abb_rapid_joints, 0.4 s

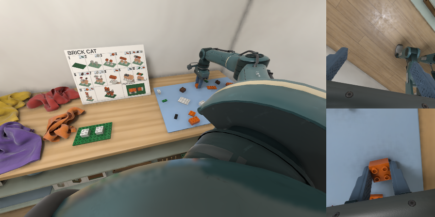R joints 73 76 -85 48 94 -79 -88, 386 -687 27, -1 -1 -100, 86 -52 0, 31. L joints 20 103 -7 108 106 -99 16, 336 469 225, 0 0 -100, 0 -100 0, 110. Torso joints 358. Base. Head -44 46. Camera 87 -56 467, 50 -48 -72, -69 -72 0
T_ROB_R: MoveAbsJ [73.5,76.4,-84.8,48.1,93.9,-79.5,-87.6], vmax, fine, tool0;
T_ROB_R: g_MoveTo 30.6;
T_ROB_L: MoveAbsJ [19.9,102.6,-6.8,107.8,105.6,-99.0,16.0], vmax, fine, tool0;
T_ROB_L: g_MoveTo 110.0;
Set_torso [357.9];
Set_base [0.0,0.0,0.0];
Set_head [-43.9,46.2];

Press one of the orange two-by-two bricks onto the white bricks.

T_ROB_R: MoveAbsJ [76.8,77.6,-83.2,49.5,91.3,-83.7,-87.1], vmax, fine, tool0;
T_ROB_R: g_MoveTo 0.4;
T_ROB_L: MoveAbsJ [19.8,102.6,-6.6,107.8,105.6,-99.0,16.0], vmax, fine, tool0;
Set_base [-0.2,-0.2,0.0];
Set_head [-43.8,46.2];
